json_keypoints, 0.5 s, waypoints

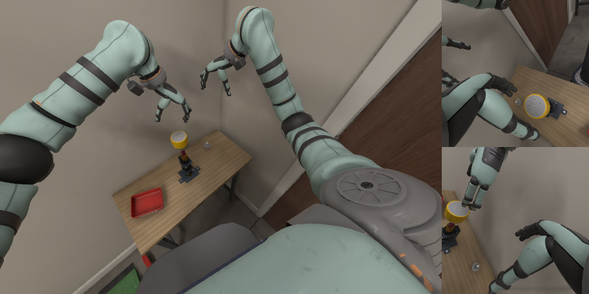R 519 -233 1174, 0 0 -100, 78 63 0, 81, tips 13 -10 103, 18 89 104, 3 90 105. L 480 -64 1135, 2 31 -95, 6 95 31, 71, tips 13 3 105, 18 -81 105, 3 -81 105. Base. Camera 91 -36 1447, 55 -29 -78, -44 -90 2
{"right": {"points": [518.8, -232.6, 1294.1, 479.6, -264.7, 1174.3, 557.9, -201.5, 1174.0], "thumb": [12.6, -10.4, 103.3], "index": [17.8, 89.0, 104.3], "middle": [3.4, 89.6, 105.3]}, "left": {"points": [477.6, -100.8, 1249.1, 482.4, -20.8, 1148.9, 477.2, -107.4, 1120.9], "thumb": [12.7, 2.7, 104.7], "index": [17.7, -81.0, 105.0], "middle": [3.5, -81.2, 105.2]}, "base": [0.0, 0.0, 0.000]}

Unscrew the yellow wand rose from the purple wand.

{"right": {"points": [519.0, -232.6, 1293.4, 479.7, -264.6, 1173.5, 557.9, -201.4, 1173.2], "thumb": [12.6, -10.3, 103.3]}, "left": {"points": [449.1, -86.3, 1176.6, 514.4, -47.7, 1074.9, 446.6, -87.2, 1049.7], "thumb": [12.9, 1.2, 105.0], "index": [17.7, -78.4, 106.3], "middle": [3.5, -78.5, 105.2]}, "base": [0.1, -0.1, 0.000]}
